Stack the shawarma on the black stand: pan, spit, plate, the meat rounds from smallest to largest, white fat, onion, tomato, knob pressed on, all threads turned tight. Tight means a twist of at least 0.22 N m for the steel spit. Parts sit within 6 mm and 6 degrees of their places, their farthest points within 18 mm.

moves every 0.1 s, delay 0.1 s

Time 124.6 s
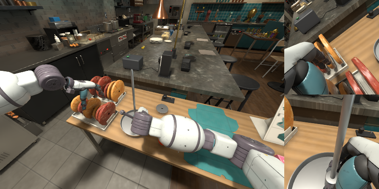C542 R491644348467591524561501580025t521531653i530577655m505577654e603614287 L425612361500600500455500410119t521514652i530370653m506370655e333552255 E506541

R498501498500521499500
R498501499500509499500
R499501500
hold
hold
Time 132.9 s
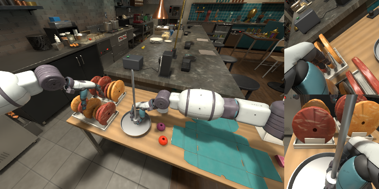C542 R490644348470591473434501575024t521532653i530576655m506578654e626572296 L425612361501600500455500411119t521514652i530370653m506370655e334552255 E506541

R502501498500533500500
R502501497501536500500
R502501497501535500500
R501500497500533500500e486533492
R501500498500528500500
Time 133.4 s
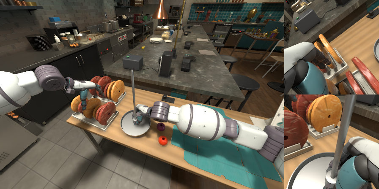C542 R490644348460591494486501599024t522532653i530576655m506578654e626594285 L425612361500600500455500410119t521514652i530370653m506370655e333552255 E506541

R500500498501522500500
R500500498501520500500
R500500498500520499500e481516504
R500500498500520499500
R501500499500520499500
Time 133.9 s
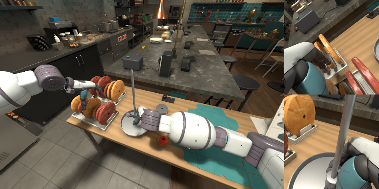C542 R490644348461591511528500596024t519533653i530576655m506579655e615607285 L425612361500600500455500410119t521514652i530370653m506370655e333552255 E506541

R501500499500521500500t509529491m500488495e476516505
R501500499500521500500
R501501498500521499500e475509510
R501501498500521499500
R501500498500521499500e472509508
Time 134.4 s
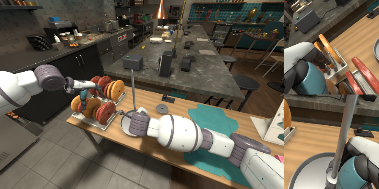C542 R490644348466591522556501583024t519533653i531575655m506580655e606612287 L425612361500600500455500411119t521514652i530370653m506370655e333552255 E506541

R501500498500520499500t511529491
R501500498501515499500
hold
hold
R503500497500502500500
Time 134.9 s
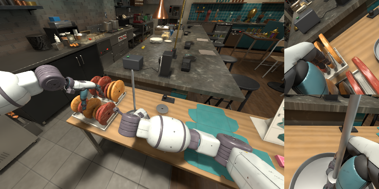C542 R490644348472591530573500568022t522534653i531573655m505580654e595617289 L425612361500600500455500410119t521514652i530370653m506370655e334552255 E506541

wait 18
Rt505521494i499486495m501490496
Rt502507499i499495499m500497499
Rt500499500i500501500m499500500
Rm500501500
Ri500500499m500501500
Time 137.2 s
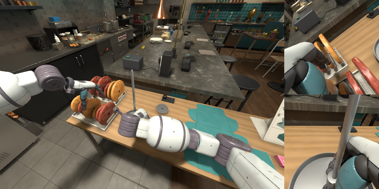C542 R490644348473591530574500567026t524531653i531575656m505580655e594617289 L425612361500600500455500410119t521514652i530370653m506370655e333552255 E506541

R501499499t499500500i500500499m500502500
Rt499498499i499501499m500503500
Rt498495499i499507499m500506500
Rt497494499i499513499m500506500
Rt498496500
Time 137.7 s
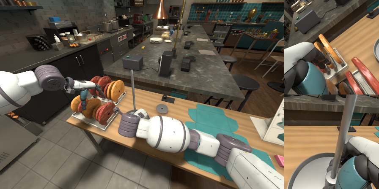C542 R491644348473591530574500567038t522526652i530584654m505586655e594617289 L425612361500600500455500411119t521514652i530370653m506370655e333552255 E506541

Rt499500501i500505501
Rt500503501i500500501
R499500500500498500500i500498500
R500500500501490499500e515491501
R501501500502480498500
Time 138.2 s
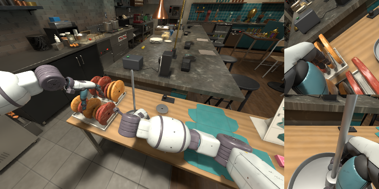C542 R490644348472591530573500569040t522527653i530588655m505588655e595617289 L425612361500600500455500411119t521514652i530370653m506370655e333552255 E506541

R502501501503470498500e543476496
R501500501503463499500
R501499502502460500500e553464490
R501499502501459501500
R501498503500459501500e543458494
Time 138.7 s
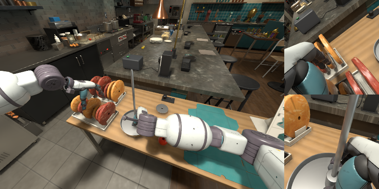C542 R490644348463592514523494597040t522528653i530588654m505588655e614605287 L424612361500600500455500411119t521514652i530370653m506370655e333552255 E506541

R501500501499459501500t500502500i500499500m501498500
R500498503498461502500t500505500i500496500m501495500e524452508
R500498503497464502500t500505500m500495500
R499497503496468501500t500505500i500496500m500495500
R499498503496472499500t499505500i500496500m500495500
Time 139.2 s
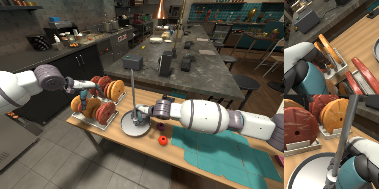C542 R490644347463592485456497590031t522532654i530584654m506583655e629582290 L424612361500600500455500410119t521514652i530370653m506370655e333552255 E506541

R499498504497481499500t499500500i500496500m500499500e493464519
R500498503498491500500i500496500
Ri500496500
Ri500496500m500501500
Rt500511498i500496499m500497499
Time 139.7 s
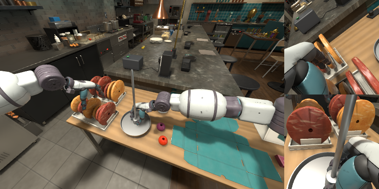C542 R490644348469591474437500578029t522531654i530579655m506582655e627568297 L425612361500600500455500410119t521514652i530370653m506370655e333552255 E506541

Rt502522494i499489496m500493497
R500500500500503500500t503532490i499483494m500490497
R500500500500509500500t503532489i499482493m500491497
R501500500500514500500i500481493
R501500500500517500500m501491497
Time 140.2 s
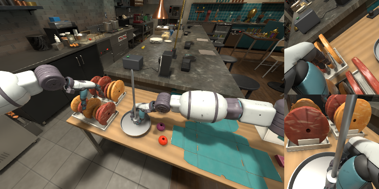C542 R490644348467591477443501582024t520534653i530578654m505580654e627569296 L425612361500600500455500410119t521514652i530370653m506370655e333552255 E506541

R501500501500518500500m501490496
R501500501501519500500t508530490m501488495
R501500501501518500500e499520492
R501500502501517500500
R501500503501513500500t513529491m500486495
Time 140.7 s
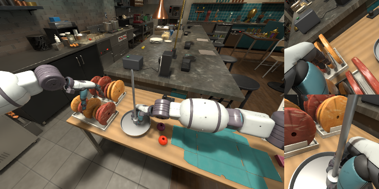C541 R490644347462591487470501595024t515536652i532577654m506583655e628580291 L425612361500600500455500411119t521514652i530370653m506370655e333552255 E506541

R502500503501508500500
Rt514529491i497484494
hold
Rt515530491
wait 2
Rt515530490
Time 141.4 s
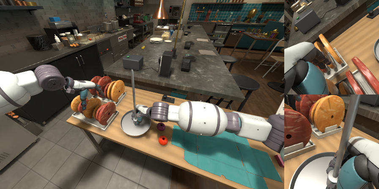C541 R490644347461592491477500597023t516535653i531576654m505582655e627584290 L425612361500600500455500410119t521514652i530370653m506370655e334552255 E506541

hold
hold
hold
Rt515531490
Rt507528490
Rt500525491m501487495
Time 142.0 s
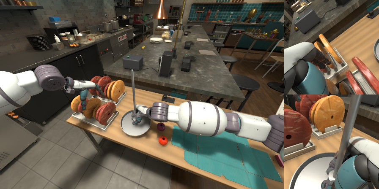C542 R489644347461592492478499597017t531540652i530574653m505581654e627584290 L425612361500600500455500411119t521514652i530370653m506370655e334552255 E506541

Rt497522492m501487495
hold
R505499502499501500500t495522492
hold
hold
Rt494522492
hold
Rt492522492
hold
hold
Rt491522492m502486495
hold
Rt489522492
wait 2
Rt488522491m501486494
hold
Rt487522492i500487495
hold
